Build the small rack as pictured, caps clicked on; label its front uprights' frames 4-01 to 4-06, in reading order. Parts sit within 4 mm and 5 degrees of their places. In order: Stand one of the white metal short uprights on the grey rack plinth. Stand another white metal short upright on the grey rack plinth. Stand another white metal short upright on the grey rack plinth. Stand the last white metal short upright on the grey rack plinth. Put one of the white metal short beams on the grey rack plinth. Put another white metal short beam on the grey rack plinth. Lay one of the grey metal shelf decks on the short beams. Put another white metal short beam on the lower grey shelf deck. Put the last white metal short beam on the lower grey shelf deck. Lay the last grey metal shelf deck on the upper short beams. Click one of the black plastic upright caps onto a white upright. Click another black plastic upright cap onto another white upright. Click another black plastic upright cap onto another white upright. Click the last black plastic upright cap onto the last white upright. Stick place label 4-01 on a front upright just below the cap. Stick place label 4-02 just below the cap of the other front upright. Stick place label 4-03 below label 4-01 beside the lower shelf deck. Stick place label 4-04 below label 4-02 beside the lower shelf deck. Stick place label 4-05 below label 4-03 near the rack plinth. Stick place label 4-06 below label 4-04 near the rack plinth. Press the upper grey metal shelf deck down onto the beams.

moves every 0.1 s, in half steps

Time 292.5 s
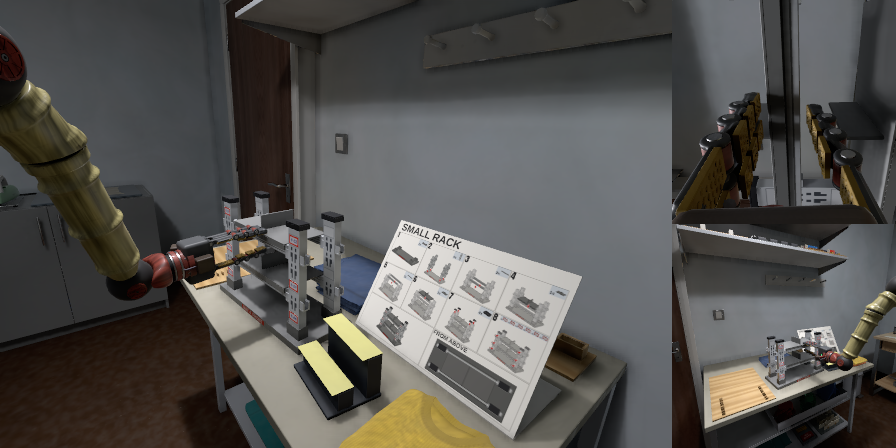C517 R452571449573494568505600504040e399484348

R521494516
R514494510
hold
hold
R497494497500500500460
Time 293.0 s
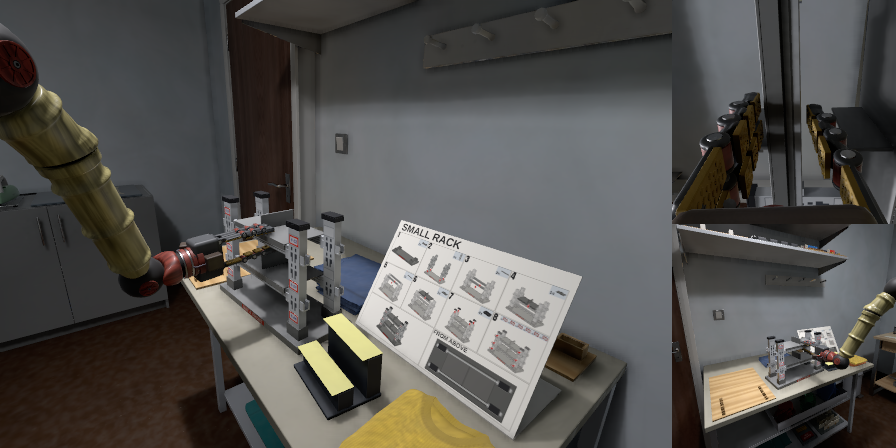C517 R455571451573494568504600504040e401485349

hold
hold
R500496496
hold
hold
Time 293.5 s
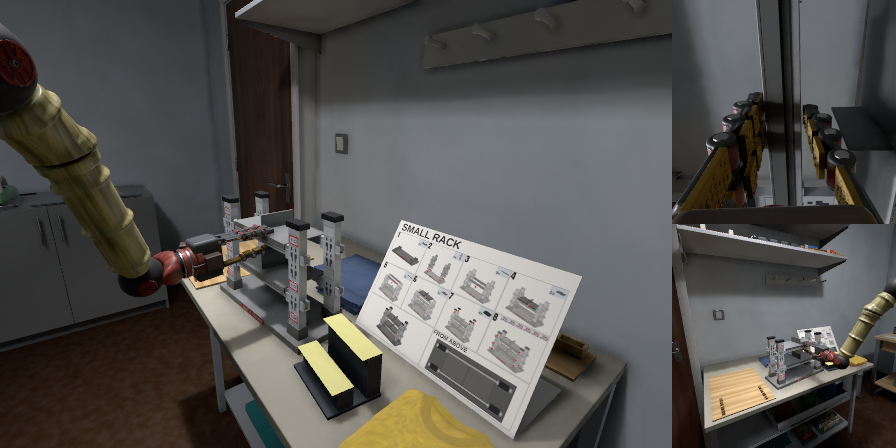C517 R455571451573494568504600504030e401485349

hold
hold
hold
hold
hold
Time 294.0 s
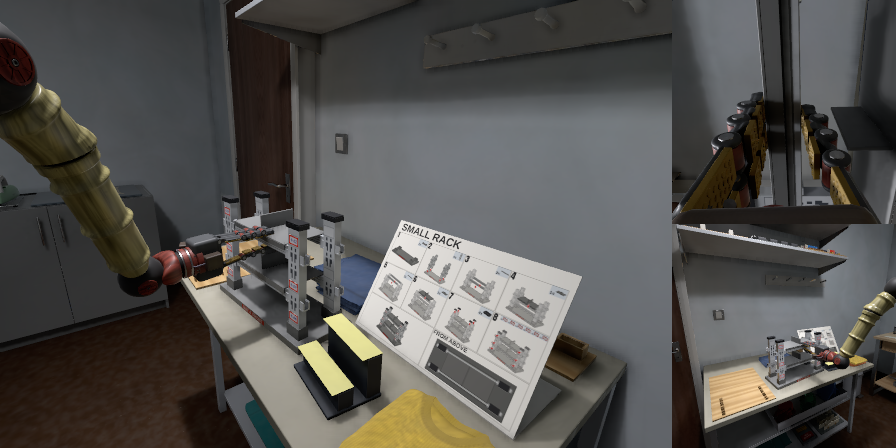C517 R455571451573495568504600503028e401485349

hold
hold
hold
hold
hold
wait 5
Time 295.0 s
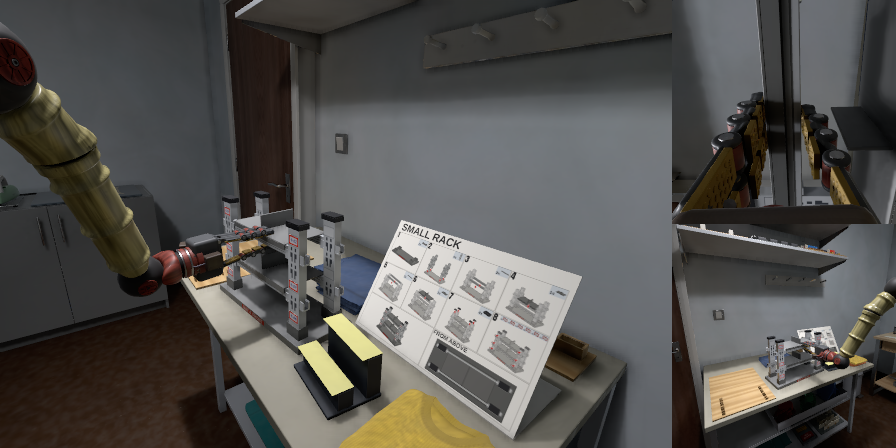C517 R455571451573495568504600503028e401485349

hold
hold
hold
hold
hold
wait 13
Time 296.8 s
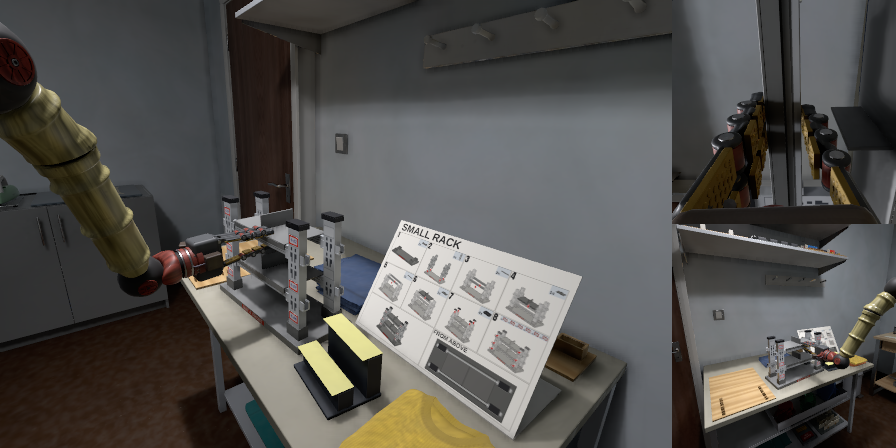C517 R455571451573495568504600503028e401485349

hold
hold
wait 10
R498494494
R495494493
R493494492
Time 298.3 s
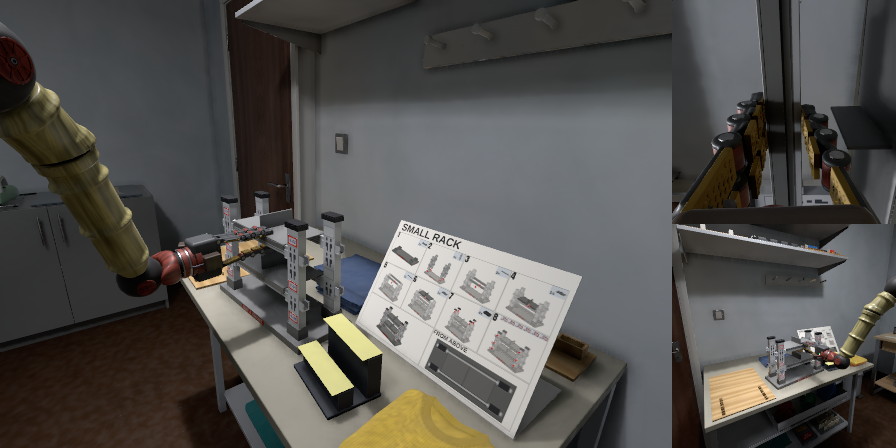C517 R454571451573495568504600503028e401484349

R495494491
hold
R499494496
R499494498497500503500
R499494498494500507512
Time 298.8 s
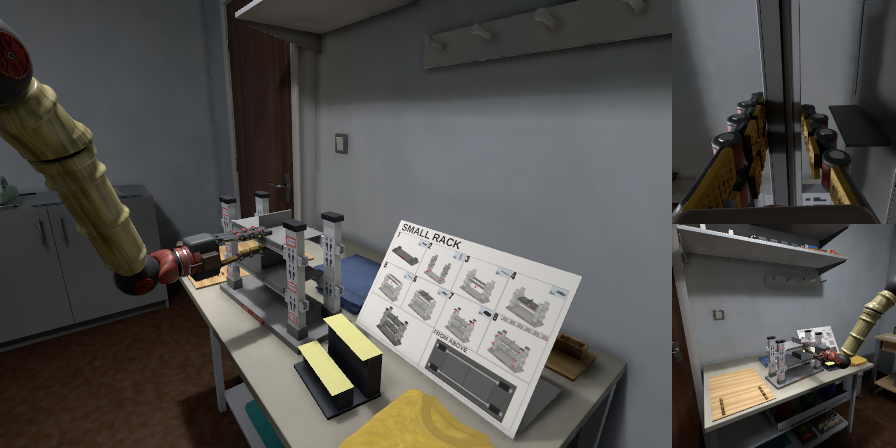C517 R454571450573498568502600501028e400483348

R499494496496500506500
hold
hold
hold
hold
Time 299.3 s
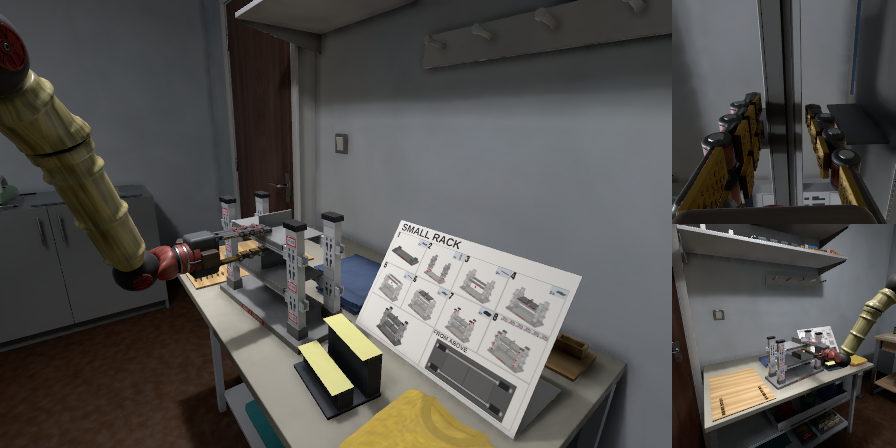C517 R453571450573500568500600500040e400481348

hold
R500496496
R498496494e499510498
R482496479e492506490
R463496463
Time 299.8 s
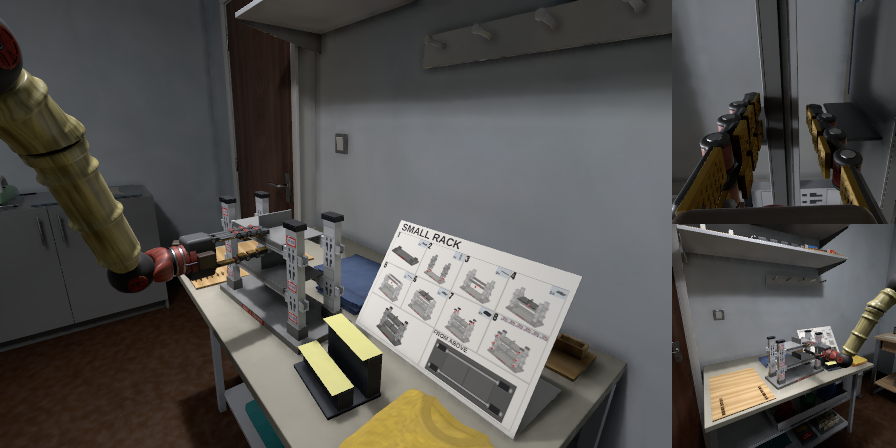C517 R451571448573500568500600500040e399481347

R454492455
R450496452500500500500
R455498455
R462496465
R479496478
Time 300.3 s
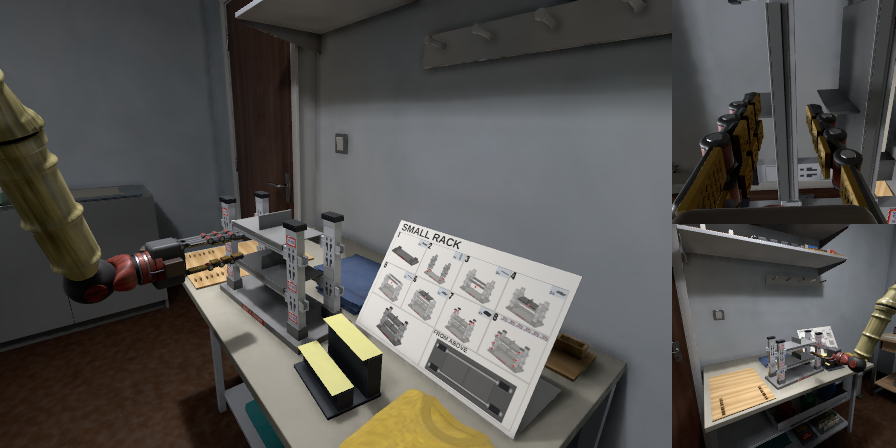C517 R439571437573500568500600500040e392477343

hold
R501496497
hold
R496494495500500500530
R480488480
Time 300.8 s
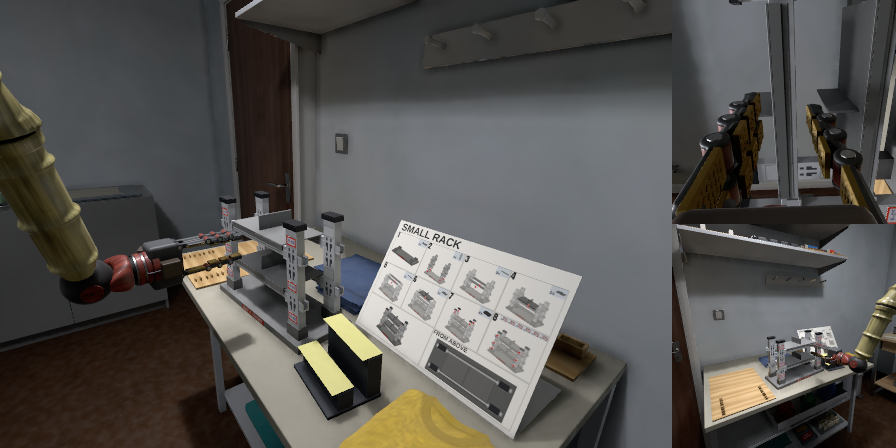C517 R439571436573500568500600500040e391476343

R466482466
R454480455
R453478453
R457480458
R466484466
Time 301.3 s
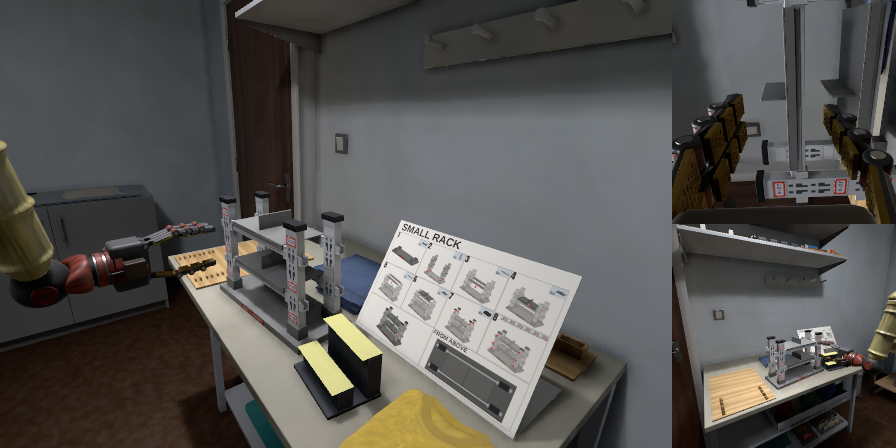C517 R427566425573501568500600500070e383470339

R482490479
R493494492
hold
hold
hold
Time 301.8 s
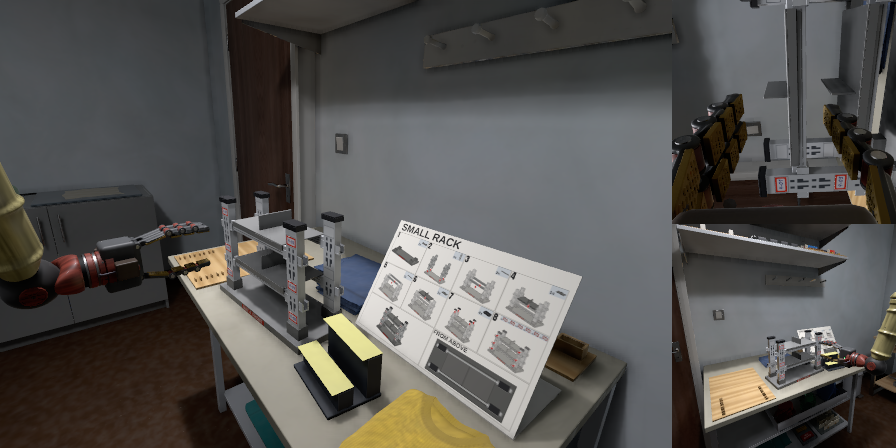C517 R425566424573500568500600500070e381468338

hold
hold
hold
hold
hold
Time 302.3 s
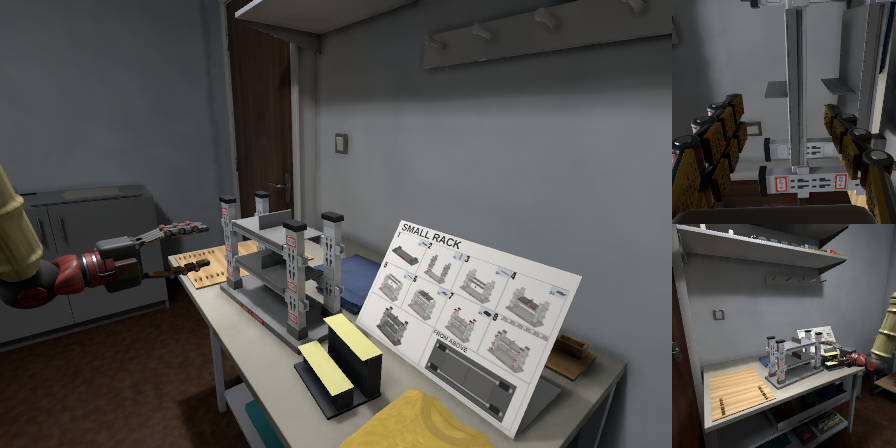C517 R425566424573500568500600500070e381468338

hold
hold
hold
hold
hold
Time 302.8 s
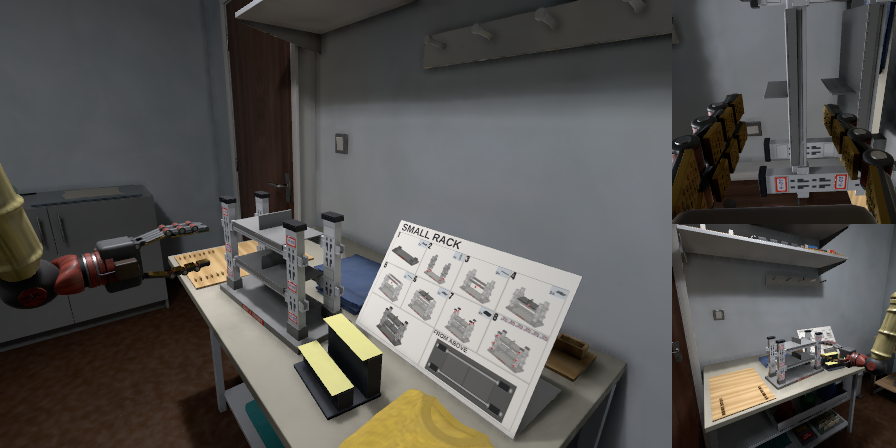C517 R425566424573500568500600500070e381468338

done
